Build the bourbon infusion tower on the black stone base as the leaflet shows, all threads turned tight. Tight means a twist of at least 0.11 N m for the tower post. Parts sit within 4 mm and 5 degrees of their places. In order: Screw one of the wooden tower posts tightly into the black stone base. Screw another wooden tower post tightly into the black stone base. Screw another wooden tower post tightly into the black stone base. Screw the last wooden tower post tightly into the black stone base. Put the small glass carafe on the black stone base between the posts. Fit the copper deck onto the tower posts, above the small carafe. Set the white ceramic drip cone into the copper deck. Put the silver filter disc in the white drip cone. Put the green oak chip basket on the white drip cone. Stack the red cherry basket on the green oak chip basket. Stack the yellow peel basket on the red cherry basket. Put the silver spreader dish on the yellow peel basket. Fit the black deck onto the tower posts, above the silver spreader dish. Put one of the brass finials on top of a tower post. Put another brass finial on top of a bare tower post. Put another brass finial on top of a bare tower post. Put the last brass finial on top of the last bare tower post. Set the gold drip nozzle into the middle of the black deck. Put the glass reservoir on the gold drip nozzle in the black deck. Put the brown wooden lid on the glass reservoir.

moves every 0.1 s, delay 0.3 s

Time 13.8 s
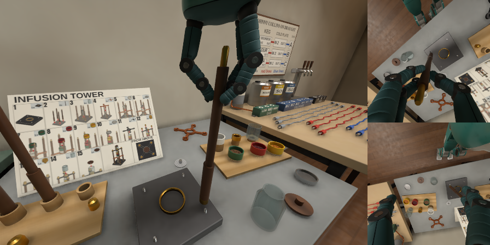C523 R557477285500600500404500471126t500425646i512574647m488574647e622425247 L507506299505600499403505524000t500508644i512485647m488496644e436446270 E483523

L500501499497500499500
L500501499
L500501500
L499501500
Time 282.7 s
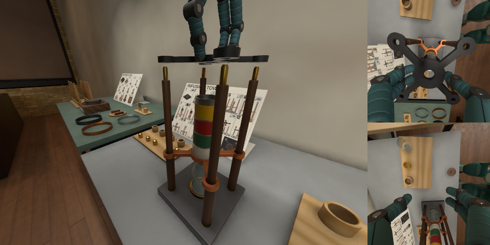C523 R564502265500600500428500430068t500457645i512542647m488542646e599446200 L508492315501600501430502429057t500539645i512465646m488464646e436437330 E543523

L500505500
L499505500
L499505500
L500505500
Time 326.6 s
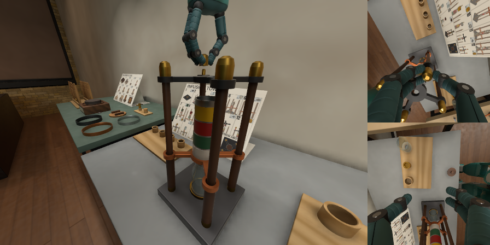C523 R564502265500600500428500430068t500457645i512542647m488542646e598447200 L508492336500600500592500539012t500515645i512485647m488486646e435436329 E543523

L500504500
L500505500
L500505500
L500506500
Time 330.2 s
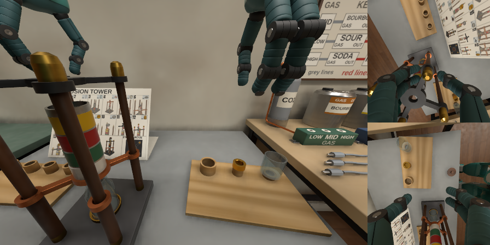C523 R523502301500600500493500400068t500457645i512542647m488542646e592447276 L434497317499600500542501591033t500526646i512475647m488475646e384438264 E501523

R502493504t500503500i500498500m500497500 L500491500
R506487509500501500500t500505500i500495500m500495500 L499480500
R513492519500503500500t500505500m500495500 L496468500500500499500
R519505528500506500500t500505500i500495500m500495500 L491461500
R520524531500509500500t500501500i500499500m500499500 L484463500
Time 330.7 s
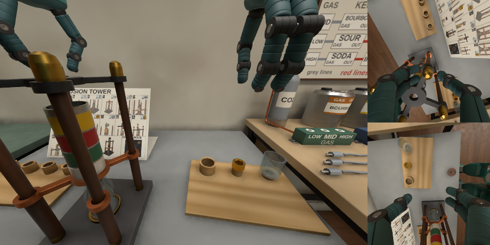C523 R523500302500600500493500400066t500458645i512541647m488540647e592446276 L434494317499600500542501591033t500526646i512475647m488475646e384437263 E501523

R519538531500511500500t500504500i500497500m500497500 L479470499
R517548528500514500500t500502500i500497500 L479485497
R515551525501515500500t500504500m500497500 L482498497
R513553522501516500500t500501500i500499500m500499500 L490503498
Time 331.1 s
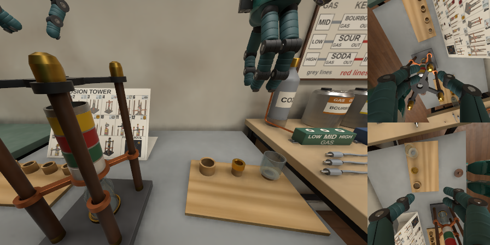C523 R531506314500600500483500401057t500463645i512537647m488536647e594449275 L429479317500600500542500591034t500526646i512475647m488475646e384433261 E501523

R512554520501516500500i500499500
R511555519501516500500t500499500
R510555517500515500500
R508552514500513500500 L500501500
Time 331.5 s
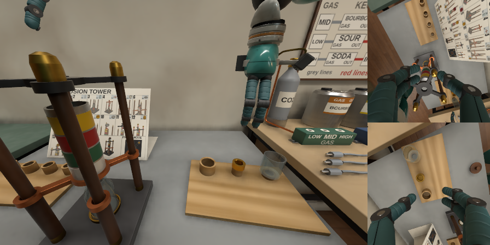C523 R537525323500600500464499407051t500466645i512535647m488534647e594460277 L423477316500600500542500591034t500526646i512475647m488475646e381433257 E501523

R506549510501510500500
R503539506501507500500
R502527503501504500500e494511501
R501513501e497503501
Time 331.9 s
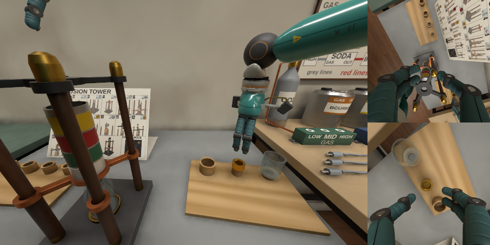C523 R542551331500600499443499418052t500465645i512534647m488534647e591473280 L423477316500600500542500591034t500526646i512475647m488475646e381433257 E501523

R500504500
R499502499500500500500
hold
R500500500
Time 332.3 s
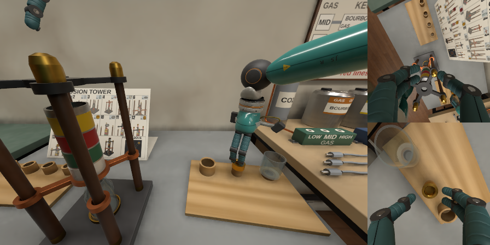C523 R542561333500600500438500421052t500465645i512534647m488534647e589479280 L423478316500600500542500591034t500526646i512475647m488475646e381433257 E501523

R499507500
R498515500
R499519499 L500500500
R500517500
R500511500
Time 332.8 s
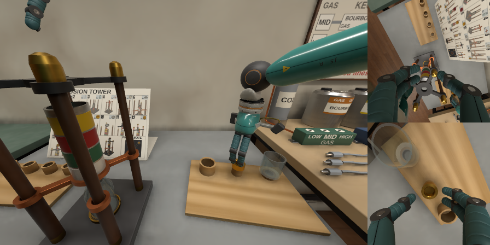C523 R542563332500600500438500421052t500465645i512534647m488534647e588480280 L423478315500600500542500591034t500526646i512475647m488475646e381433257 E501523

hold
hold
hold
R501500500t500505500i500495500m500495500
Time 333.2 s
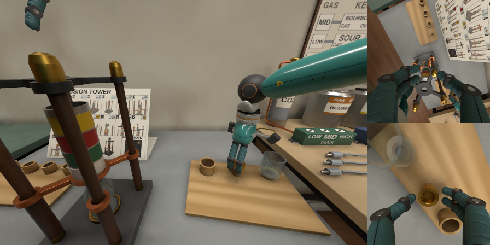C523 R542569332500600500438500421052t500465645i512534647m488534647e587484280 L423478315500600500542500591034t500526646i512475647m488475646e381433257 E501523

R502500501
Rt500505500i500495500m500495500
Rt500505500i500495500m500495500
Rt500505500i500495500m500495500
Rt500505500i500495500m500495500
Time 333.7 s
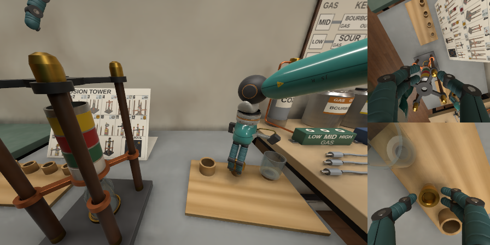C523 R542569332500600500438500421046t500468646i512531647m488531647e587484280 L423477315500600500542500591034t500526646i512475647m488475646e381433257 E501523

Rt500505500i500495500m500495500
Rt500501500i500499500m500499500
Rt500505499i500496499m500497499
Rt500509497i500493498m500494498
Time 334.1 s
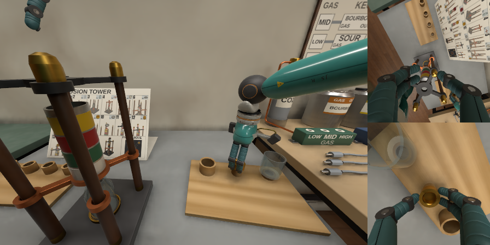C523 R542569332500600500438500421035t500474646i512526647m488525647e587484280 L423478315500600500542500591034t500526646i512475647m488475646e381433257 E501523

Rt500511496i500491497m500491497
hold
Rt500511497i500490498m500491498
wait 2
R500489500 L496489500
R499477499 L490478500
R493463497 L482471500
R485455493500499500500 L475473500
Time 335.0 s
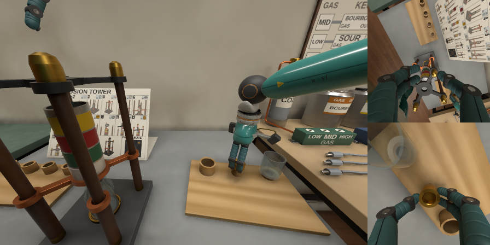C523 R542569332500600500438500421032t500475645i512525647m488524647e587484280 L423477315500600500542500591034t500526646i512475647m488475646e381433257 E501523

R475451490500497500500 L475487500
R469452487500496500500 L479503501
R464454484499494500500 L488507501
R462455483499493500500
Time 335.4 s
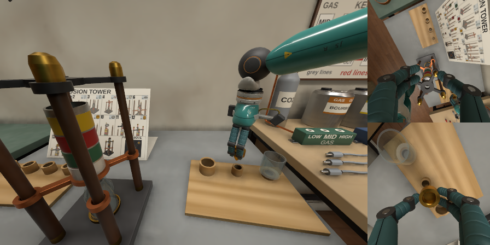C523 R538553331500600501439500421032t500475645i512525647m488524647e589476280 L414466316500600500542500591034t500526646i512475647m488475646e380431255 E501523

R461455483500492500500
R461456483500491500500
R461456482500491500500
R461457482499490500500
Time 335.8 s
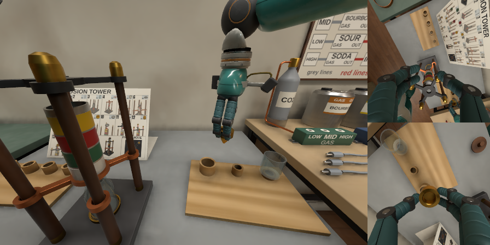C523 R522533324500600500447500415032t500475645i512525647m488524647e584466283 L410467316500600500542500591034t500526646i512475647m488475646e378432254 E501523

R461457482499490500500
R461458482500490500500
R461458481500490500500
R461458481500490500500
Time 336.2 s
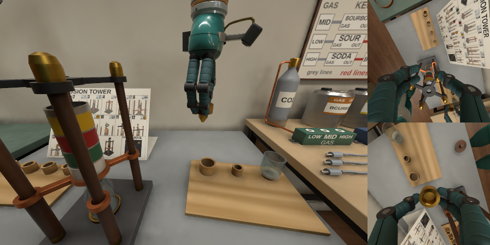C523 R505514316500600500460500409032t500475645i512525647m488524647e574456285 L410468316500600500542500591034t500526646i512475647m488475646e378432254 E501523

R460459482500490500500
R457461482500491500500
R454465484499492500500
R450470486499492500500
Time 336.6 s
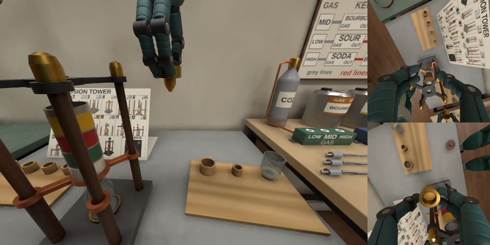C523 R488496308500600500474500403032t500475645i512525647m488524647e560446285 L410467316500600500542500591034t500526646i512475647m488475646e378432254 E501523

R447480489500492500500
R445490492500493500500
R454504496500495500500
R467516498501497500500
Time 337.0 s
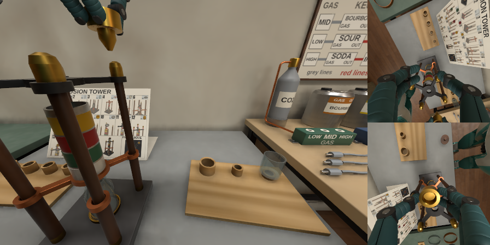C523 R467481302500600499486499401032t500475645i512525647m488524647e539438281 L410468316500600500542500591034t500526646i512475647m488475646e378432254 E501523

R483523500
R494522500
R500514501500500501500
hold
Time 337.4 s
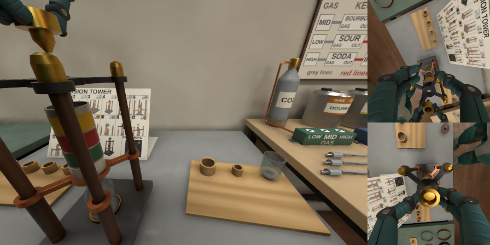C523 R451483301501600500493500400032t500475645i512525647m488524647e518439274 L410468316500600500542500591034t500526646i512475647m488475646e379432254 E501523

hold
hold
hold
R499500502
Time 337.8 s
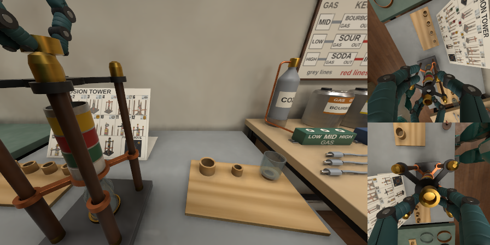C523 R449490301500600500493500400032t500475645i512525647m488524647e518443275 L410467316500600500542500591034t500526646i512475647m488475646e378432254 E501523

R498501504
R497501505
R498501503
R499503501
R500505500 L500500500
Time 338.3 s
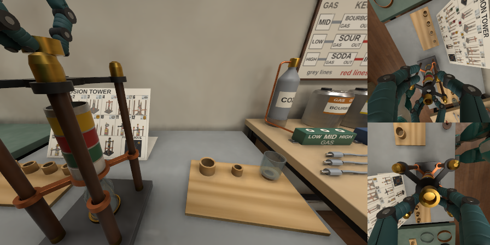C523 R448490301500600500493500400032t500475645i512525647m488524647e517443275 L410468316500600500542500591034t500526646i512475647m488475646e378432254 E501523

R500505500
R500505500
R500505499
R500505500
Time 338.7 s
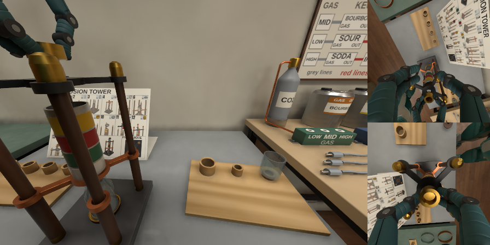C523 R448491302500600500493500400032t500475645i512525647m488524647e516444275 L410468316500600500542500591034t500526646i512475647m488475646e378432254 E501523

R500505500
R500505500
R500505500
R500505500
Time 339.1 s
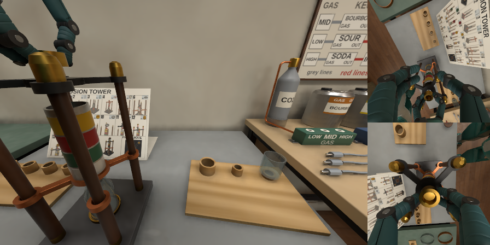C523 R448494302500600500493500400032t500475645i512525647m488524647e516445275 L410468316500600500542500591034t500526646i512475647m488475646e378432254 E501523

R500505500
R500505500
R500503500
hold
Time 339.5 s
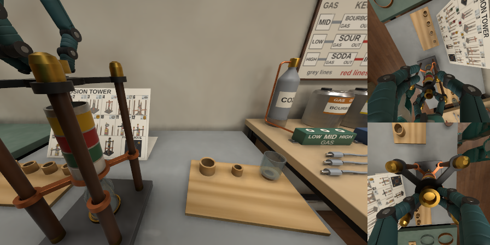C523 R448496302500600500493500400032t500475645i512525647m488524647e517446276 L410468316500600500542500591034t500526646i512475647m488475646e378432254 E501523

R500500500
hold
hold
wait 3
Rt500506498i500495498m500496499
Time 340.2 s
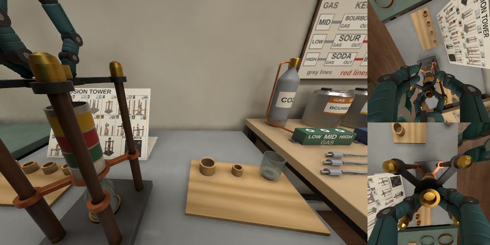C523 R448497302500600500493500400033t500475646i512525647m488524647e517447276 L410468316500600500542500591034t500526646i512475647m488475646e378432254 E501523

R500499500t500501500i500499500m500499500
Rt500499500i500501500m500501500
Rt500498500i500503500m500503500
Rt500497500i500504500m500504500
Rt500493500i500507500m500507500
Rt500496500i500503500m500503500
R500494500t500493500i500506500m500507500
R500484500t500487500i500512500m500513500
R508478502m500512500
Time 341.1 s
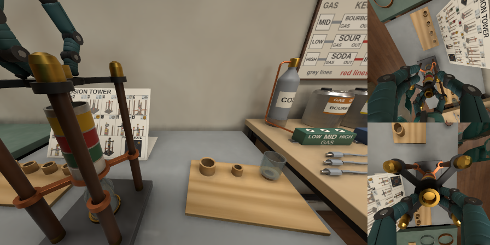C523 R448497302500600500493500400044t500469646i512530647m488530647e517447276 L410468316500600500542500591034t500526646i512475647m488475646e378432254 E501523

R521477505500502500500
R536482509500504501500
R549490512500505501500
R557502514500506500500
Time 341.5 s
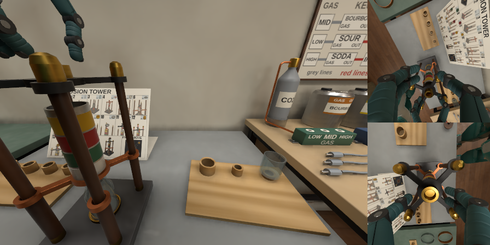C523 R450490303500600500493500400067t500457646i512541647m488541647e517444276 L410468316500600500542500591034t500526646i512475647m488475646e379432254 E501523

R557512513500507499500
R555520512500508500500
R554524511500508500500
R553527511500509500500
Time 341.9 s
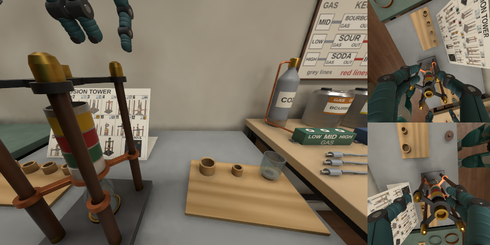C523 R472488308499600500485500401070t500456646i512543647m488543647e538441282 L410468316500600500542500591034t500526646i512475647m488475646e378432254 E501523

R552530511500509499500
R551531511499509499500
R550531511499510500500
R550532511500510500500
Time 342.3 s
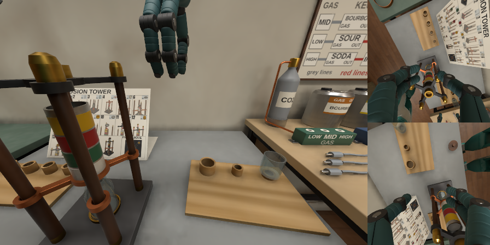C523 R495499312499600501472501404070t500456646i512543647m488543647e562446285 L410468316500600500542500591034t500526646i512475647m488475646e378432254 E501523

R550532511500510500500
R550532511500509500500
R550532512500509500500
R549533513500509500500
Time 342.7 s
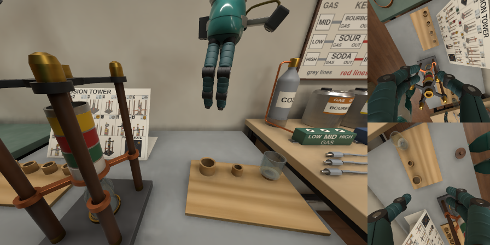C523 R517513317499600500458500409070t500456646i512543647m488543647e581453282 L410468316500600500542500591034t500526646i512475647m488475646e378432254 E501523

R549533513500509500500
R548534512500508500500
R548534512500508500500
R545536511500507499500
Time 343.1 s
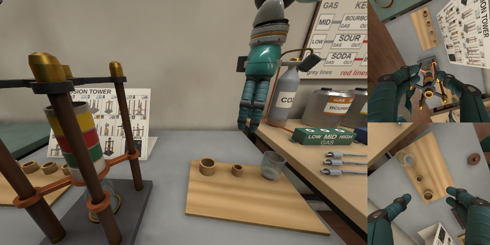C523 R539528322499600500446500416070t500456646i512543647m488543647e595461277 L410468316500600500542500591034t500526646i512475647m488475646e378432254 E501523

R540538510500505499500
R529534508500504500500
R517527505
R508517502501502500500
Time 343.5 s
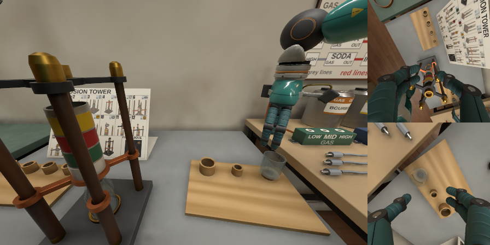C523 R557541326499600500438500422070t500456646i512543647m488543647e604468271 L410468316500600500542500591034t500526646i512475647m488475646e378432254 E501523

R503508500
hold
hold
R501509501
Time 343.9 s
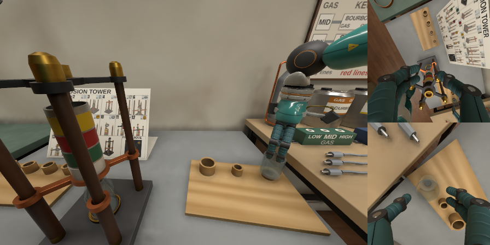C523 R566553328499600500434500425070t500456646i512543647m488543647e606474270 L410468316500600500542500591034t500526646i512475647m488475646e378432254 E501523

R502518502499500499500
R502523501
R500520501
R500512500
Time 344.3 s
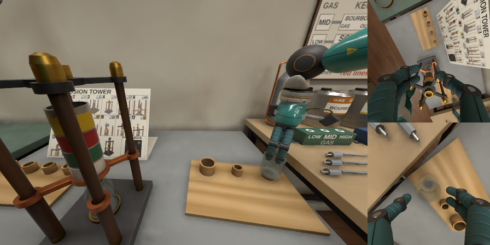C523 R566556329500600500434500425070t500456646i512543647m488543647e606474270 L410468316500600500542500591034t500526646i512475647m488475646e378432254 E501523

hold
R500500500
hold
Rt500504500i500496500m500496500
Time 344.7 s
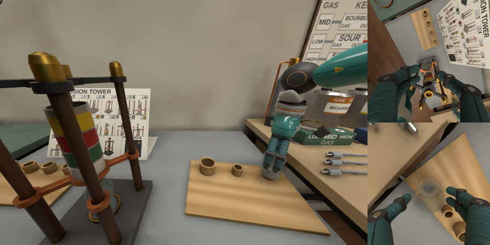C523 R567562329500600500434500425070t500456646i512543647m488543647e604479271 L410468316500600500542500591034t500526646i512475647m488475646e378432254 E501523

Rt500505500m500495500
Ri500495500
R501500500t500505500i500495500m500495500
Rt500505500i500495500m500495500
Rt500505500i500495500m500495500
Rt500505500i500494500m500495500
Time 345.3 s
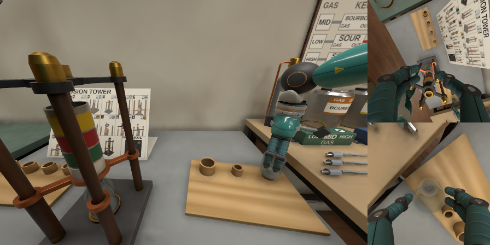C523 R567562329500600500434500425062t500460646i512539647m488539647e604479271 L410468316500600500542500591034t500526646i512475647m488475646e378432254 E501523

Rt500505500i500499500m500495500
Rt500503499i500498499m500498499
Rt500507499i500494499m500495499
Rt500511497i500490498m500492498
Rt500512497m500491498
Ri500490498m500490498
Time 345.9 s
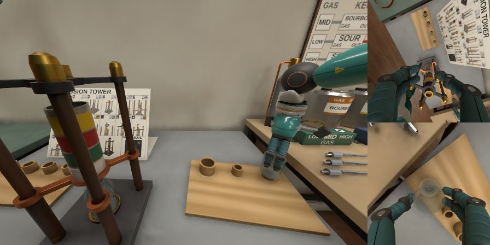C523 R567562329500600500434500425052t500465646i512535647m488534647e604479271 L410468316500600500542500591034t500526646i512475647m488475646e378432254 E501523

hold
hold
Rm500491499
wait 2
R499488499e502490500
